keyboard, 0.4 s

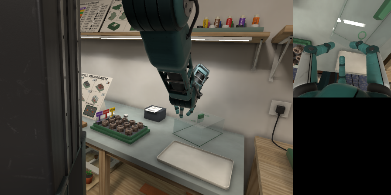R 215 282 853, 1 100 4, 65 2 -76, 46, tips 0 -31 152, 27 16 152, -27 16 152. Base. Camera 421, 2 24 97, 100 -7 0

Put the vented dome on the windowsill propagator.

> d34 r2 w20 i2 e17
